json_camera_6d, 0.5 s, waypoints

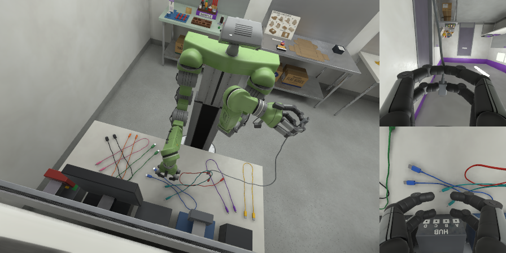R -129 284 1006, -15 61 78, 96 26 -3, 26, tips 18 -21 131, 18 21 131, -18 21 131, -18 -21 131. L 396 0 615, 92 39 1, 31 -75 58, 0, tips 19 7 130, 18 -4 129, -18 -13 130, -18 14 130. Base. Camera 1124, 14 -57 -81
{"right": {"position": [-0.129, 0.284, 1.006], "rotation": [0.221, -0.745, 0.630, 0.964, 0.265, -0.026], "gripper": 0.026, "thumb": [0.018, -0.021, 0.131], "index": [0.018, 0.021, 0.131], "middle": [-0.018, 0.021, 0.131], "ring": [-0.018, -0.021, 0.131]}, "left": {"position": [0.396, 0.000, 0.615], "rotation": [-0.236, 0.533, 0.812, 0.307, -0.752, 0.583], "gripper": 0.000, "thumb": [0.019, 0.007, 0.130], "index": [0.018, -0.004, 0.129], "middle": [-0.018, -0.013, 0.130], "ring": [-0.018, 0.014, 0.130]}, "base": [0.000, 0.000, 0.000]}

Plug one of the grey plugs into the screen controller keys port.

{"right": {"position": [-0.129, 0.284, 1.006], "rotation": [0.221, -0.744, 0.630, 0.964, 0.265, -0.025], "gripper": 0.026, "thumb": [0.018, -0.021, 0.131], "index": [0.018, 0.021, 0.131], "middle": [-0.018, 0.021, 0.131], "ring": [-0.018, -0.021, 0.131]}, "left": {"position": [0.396, -0.001, 0.615], "rotation": [-0.236, 0.533, 0.812, 0.307, -0.752, 0.583], "gripper": 0.000, "thumb": [0.018, -0.014, 0.111], "index": [0.018, 0.027, 0.098], "middle": [-0.018, 0.019, 0.101], "ring": [-0.018, -0.019, 0.102]}, "base": [0.000, 0.000, 0.000]}
